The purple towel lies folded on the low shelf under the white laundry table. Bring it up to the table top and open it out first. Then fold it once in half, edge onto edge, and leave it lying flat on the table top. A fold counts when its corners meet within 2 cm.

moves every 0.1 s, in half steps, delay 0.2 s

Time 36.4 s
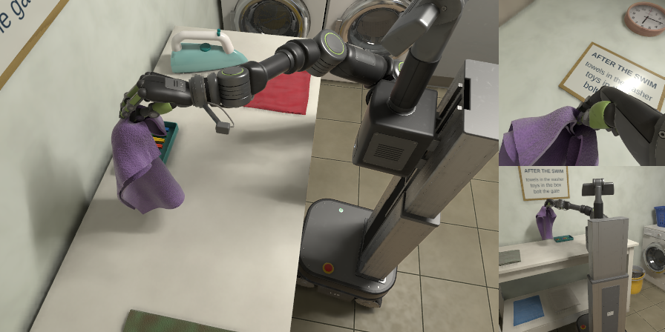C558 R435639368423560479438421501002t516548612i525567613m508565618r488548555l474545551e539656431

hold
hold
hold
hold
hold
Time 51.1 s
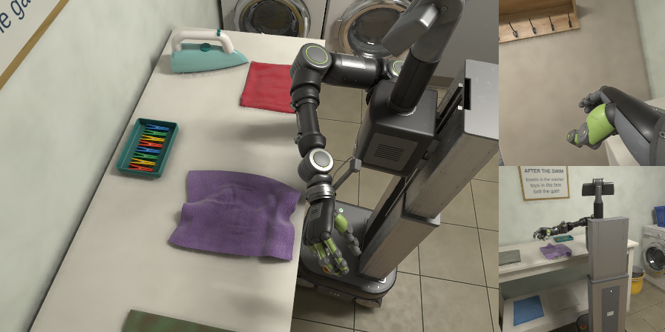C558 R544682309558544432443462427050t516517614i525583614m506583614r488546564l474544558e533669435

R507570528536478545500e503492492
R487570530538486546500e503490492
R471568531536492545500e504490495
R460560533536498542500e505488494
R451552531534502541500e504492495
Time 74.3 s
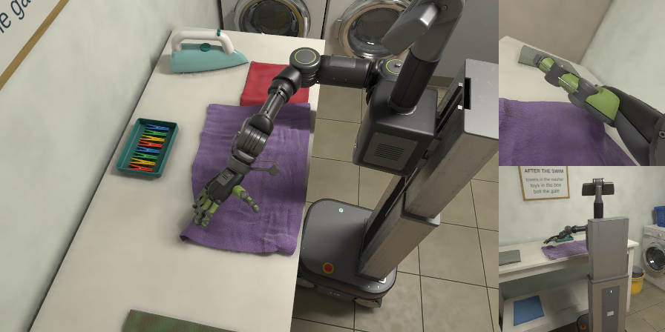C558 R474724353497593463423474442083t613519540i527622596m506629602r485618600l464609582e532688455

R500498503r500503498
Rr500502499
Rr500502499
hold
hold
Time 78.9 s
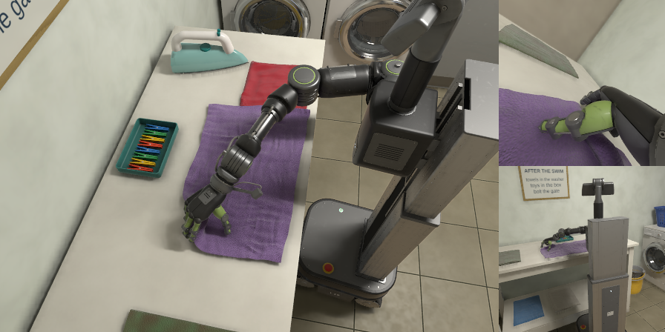C558 R459726346484595473427470439068t537505612i526590612m507588614r488547567l473543560e530688438

R509412537525480504500t494507500i499500500m500496500r500500499
R508414539526478505500t498500500i500504500m500498500
R508414539526478505500t499502500i500501500
R508420536525480504500
R507426533522482504500i500495501
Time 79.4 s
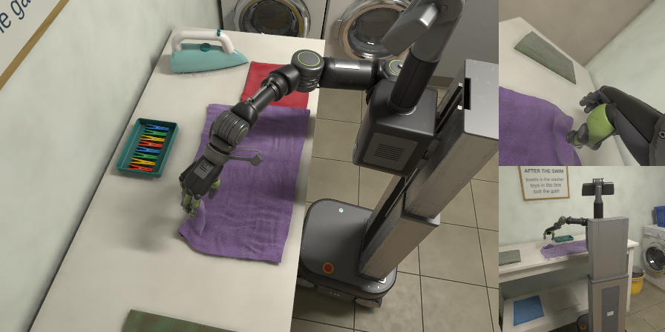C558 R461704356484598491440483422055t516514613i526588613m507583614r488547564l474544558e531676440

R506444525518486503500t501510499i500496501m500495500r500500499l500500499e506476485
R504460518513490502500t500501500i500499500m501500500r500499500l501500500
R503480510m500501500l501500500
Rl500500501
R503500500502500501500
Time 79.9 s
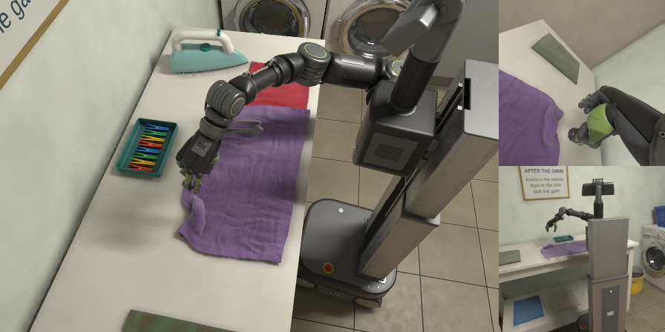C558 R462691363482598502450493414046t516519613i525581614m507582614r488546564l475544558e533669437

hold
hold
Rt513485500i499509499m500513500r499497501l500497500
Rt513477499i499508499m499513500r498499504l499497501
Rt513479498m499514499r498502507l499501506
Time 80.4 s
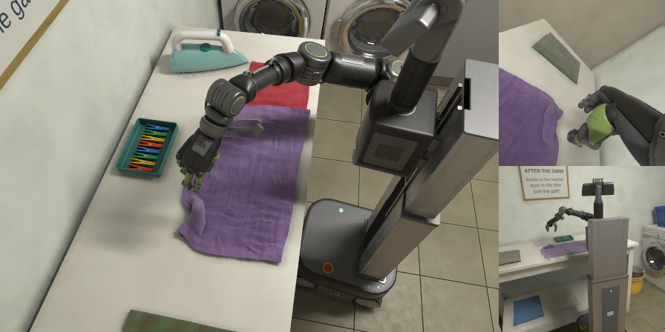C558 R462691363481598503450493414053t519515614i525583614m507586615r488545564l474543559e533669437

Rt514485496i500506499m499514498r499502507l499501506
Rt515492496i500506499m499513497r500503507l499502506
Rt515496495i501506498m500513496r501503507l499502506
Rt515498495i501506498m500513495r501504507l500503506
Rt515500495i501506499m500513495r500504507l500503506
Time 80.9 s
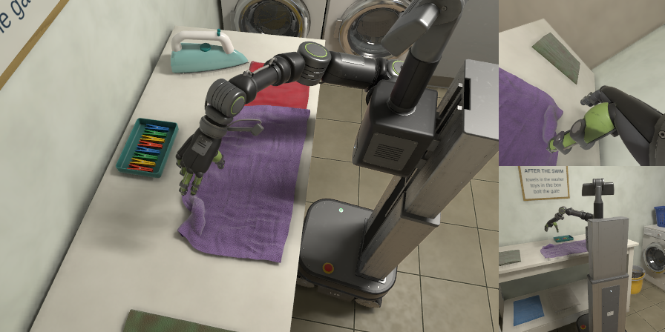C558 R462691363481598503450493414083t542491609i525593612m505608612r486547574l472543566e533669437

Rt515500495m500513494r500505507l500504506
Rt515501494i500506498m500510494r500505507l500505506
Rt514502493i500508497m500508495r500506506l500505505
Rt514503493i500509497m500505497r500507506l500506505
Rt514503492i501508497r500507506l500506505
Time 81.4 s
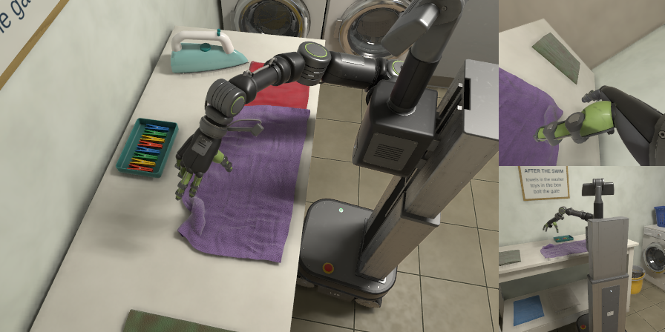C558 R462691363481598503450493414083t563492602i526599610m506625604r487553584l473549575e533669437

R501506498497502500500t513503491i501506496r500508505l500506505
R500520493491506498500t512504490i501505497r500508505l500507504
R502538487484512498500t512504490i500508496r500509504l500507504
R503556480477516497500t511504489i501511493r500509504l499508503
R504570478474520498500t511504489i501510494r500509503l499508503e492540534
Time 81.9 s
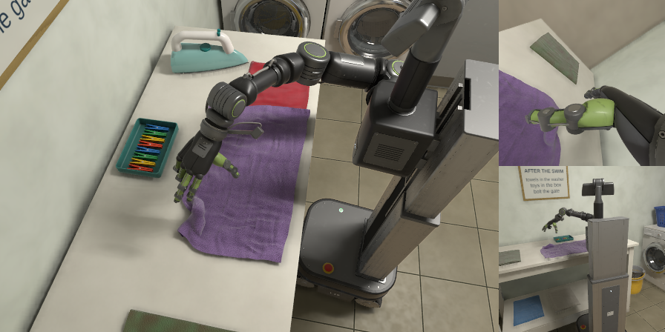C558 R462695361482598498446488417083t585497587i527611604m506629602r487566594l472559583e532671440

R505576474470522497500t510505488i501508494r500510503l499508502e495546534
R506576472468522499500t509505488r499510502l499508502e497542528
R505576474470520497500t508506488r499510502l499509501e497544518
R505578476474518498500t508506487r499509501l498509501
R503580480478514499500t507506487r500507501l499509500
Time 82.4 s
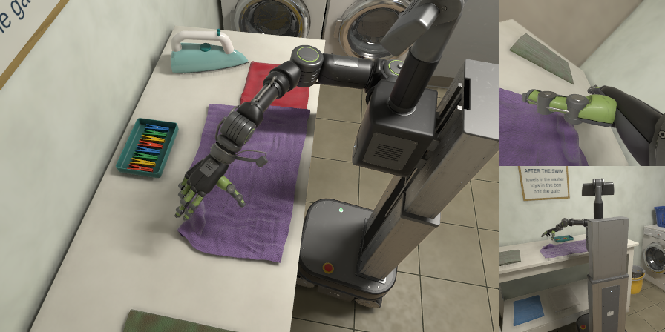C558 R463712355482596478433472432083t600504571i528622597m506629602r486580598l471571587e531680447

R500580483486510499500t506506487r500505501l500509500
R497574490t505507486r500504502l500507500
R496566495t504507486r500503502l500505500e500540487
R498552499t503506486r500503502l500504501
R500540500t502504491r500503501l500504501
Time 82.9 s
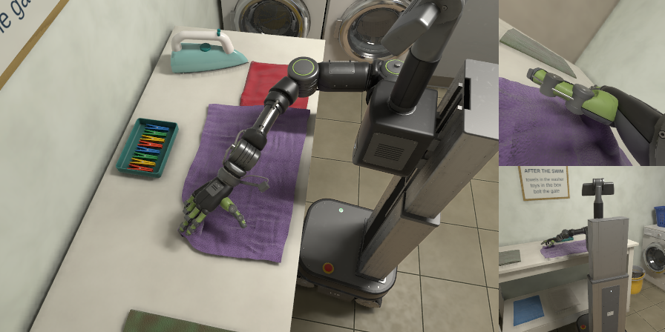C558 R463734350481593467427464442083t611515548i528623596m506629602r486590601l468584588e531692446

R500530500r500504501l500504501
R501530498l500504500
Rr500500502l500504500
Rr499499503l500504500
R500518500r499498503l499504500
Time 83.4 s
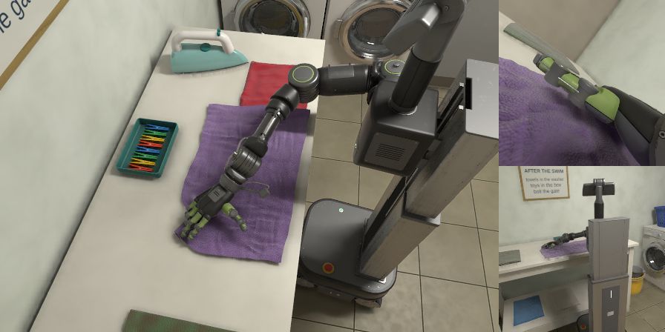C558 R463739350478592466428462443083t613519540i528623596m506629602r486600600l468591589e531696446

Rr499498503l499504499
R500516500r499498503l499504499
Rr499498503l499504499
Rr499498503l499503499
Rr499498503l499503499
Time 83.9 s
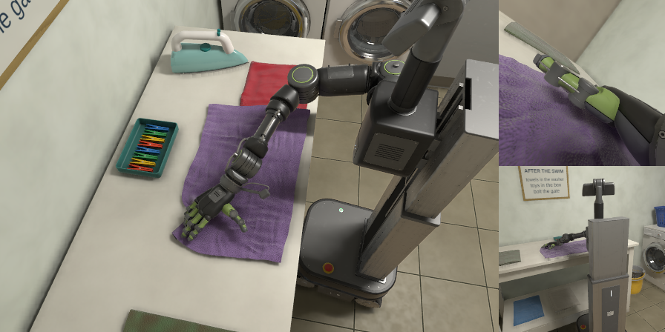C558 R463740350478592466428462443083t613519540i528623596m506629602r486607600l466598588e531697446

Rr499498503l499503499
Rr499498503l500503499
Rr499499502l500503499
Rr499499502l499503498
R494510495r499499502l499504498
R481508486r499499502l499504498
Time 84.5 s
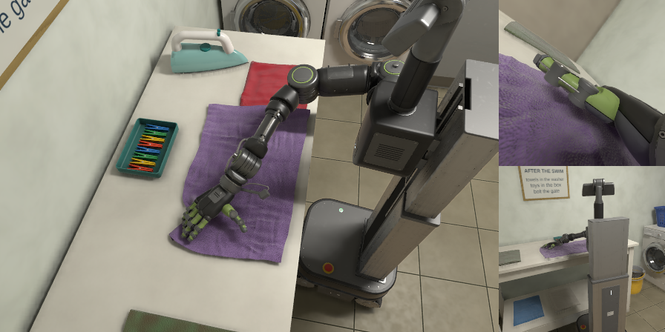C558 R463740350479592467427462443083t613519540i528623596m506629602r486614600l465604585e531697446

R473508477r499499502l499503498
R469506471r499499502
R471506473r499500501
R469504471r499500501
R476496479r499501500
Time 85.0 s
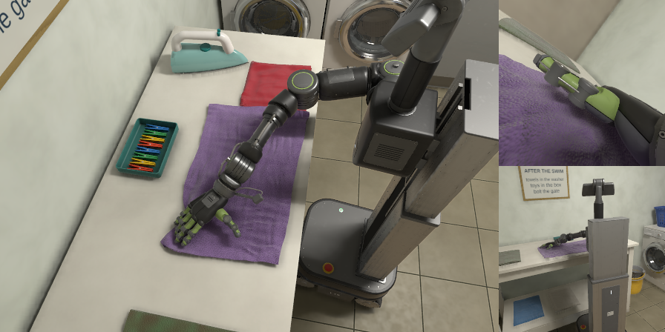C558 R457741346479592467427463442083t613519540i528623596m506629602r486620599l464609582e531696435

R487478488r499501500
R497454498r499501499
R508430503502496497500r499502499
R517418510506492492500
R524410515507490490500e495462524
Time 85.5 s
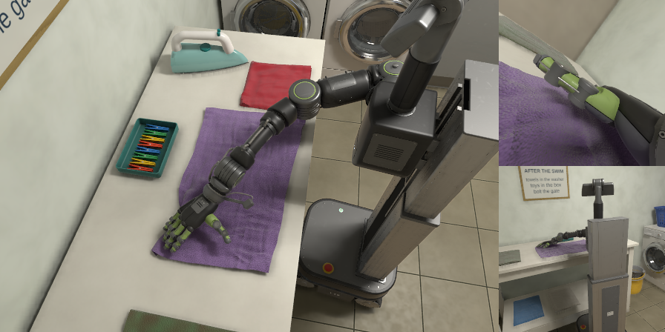C558 R453735342481593468427464442083t613519540i528623596m506629602r485622598l464609582e531692431

R524418515507490490500e498470519
R520436513506492492500
R512462507505494494500
R506482502
hold
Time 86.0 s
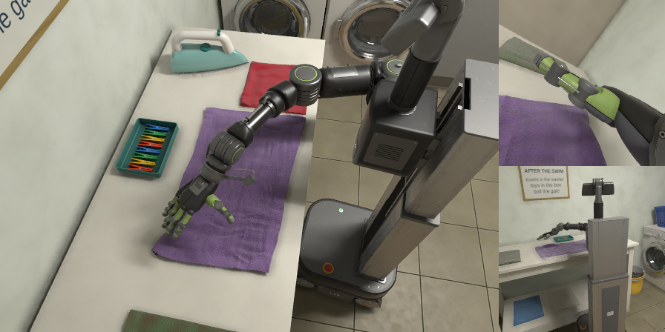C558 R458716346490595472429473435083t613519540i528623596m506629602r484624597l464609582e531684434

hold
hold
R518496496503496502500t490489527i498477513m501468512r501463512l504468512
R536494489506490502500t471484550i498468516m501462512r503431497l509441500
R553492483509484504500t447486561i498471513m501468508r504429466l510441472
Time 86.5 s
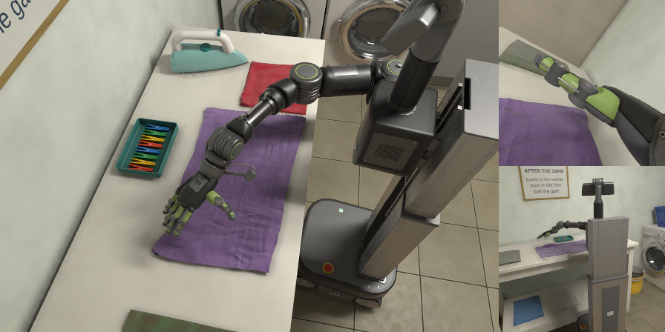C558 R458715346491596473429475434083t612519540i528622597m506628602r484623598l464608583e531684434

R564492478511480506500t426499548m500483502r502459455l505466464
R570494478512480504500t429510527m500487501e502488511
R570496478512480504500i500492501m500492500e501490506
R569498475512480507500t478512501i500491501m500495500e502488501
R569500475512480507500t493510500i500492501m500496500l501500500e501488498
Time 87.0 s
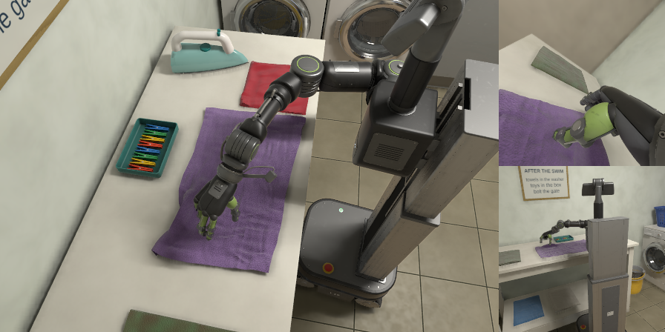C558 R473713341491597480441478422063t529508613i525590613m507586614r488546565l473544559e531680437

R569504475512480507500t499505500i500501500m500495500r500500499l501500500
R569506475512480507500t500499500m500498500r501500500
R569510475513482510500t500502500i500499500
R569512475513482510500i500499500
R568514476513482510500e504488485
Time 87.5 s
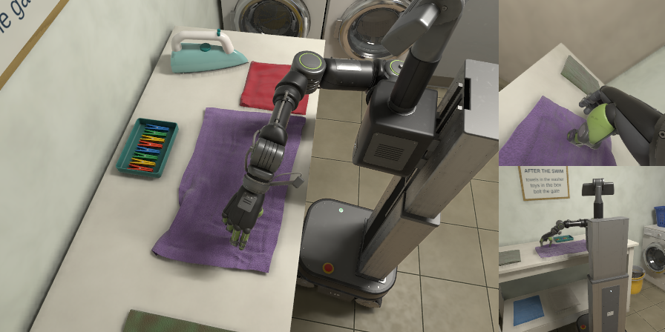C558 R491715335487598489458484411049t516517614i525585613m507580614r488546563l474544558e531677437

R565514477512482511500r499500500e502496481
R553512480510484510500e503492482
R541510486508488506500e504490485
R523506493e502496491
hold
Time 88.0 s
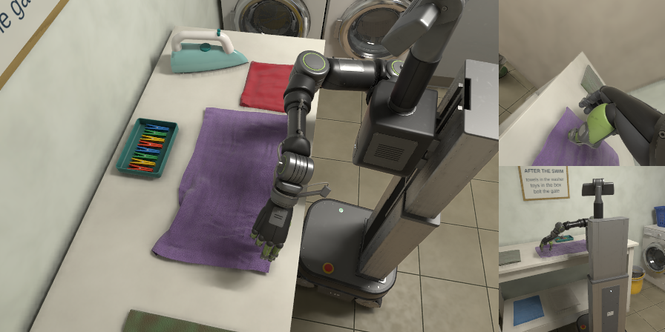C558 R507718329478598497474491404046t516520614i525583613m507580614r488546564l474544558e532673432

R500500500500500500500
Rt500509498i500501500m500496499
Rt501520495i500496500m500491498r500500498l500500498
R497502498498500499500t500499500i501500500m500501500r501500500l499500500
R490508490494498495500l500500501
R484516485490498493500i500501500r500500501l500500501
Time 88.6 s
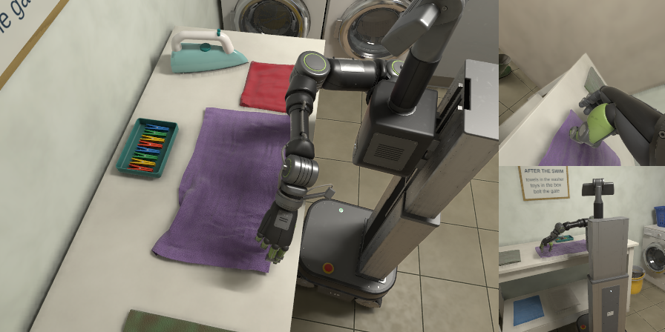C558 R508719329478597497474492404031t517531611i525582613m507575613r488546563l474544557e532673432

R480518483490498490500
R480522483490496490500
R480524483489496492500
R482526487490498493500t500499500
R489526492494498495500i500503500
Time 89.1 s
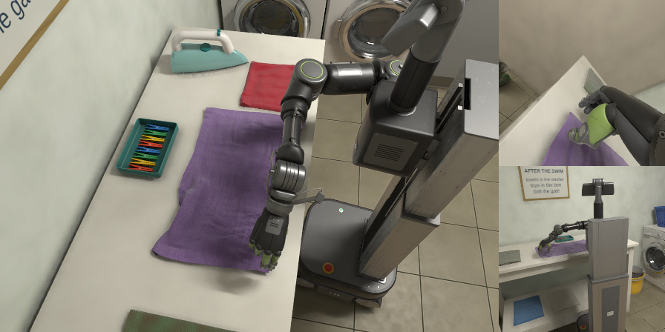C558 R504723324486598489476486404045t516521613i526583613m507580614r488546563l474544558e531680430

R496526495497500498500t501509499i500501500m500496500r500500499l500500499
R498526499498500499500t501517496i500496500m500492499r500500498l500500498
R502518501t500498500i500499500m500501500r500500501l500500501e498514499
R502508501i500499500r500500501l500500501e498512499
hold
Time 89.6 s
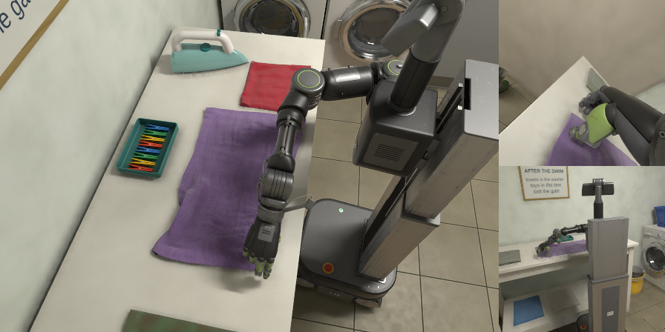C558 R502730322489598485476483404032t517530612i525582613m507576614r488546562l474544557e531685429

hold
hold
R507504508504500498500
R515504514508498496500t500500501i500504500m500499500
R520506517511498496500t501506499i500501500m500496500r500500499l500500499
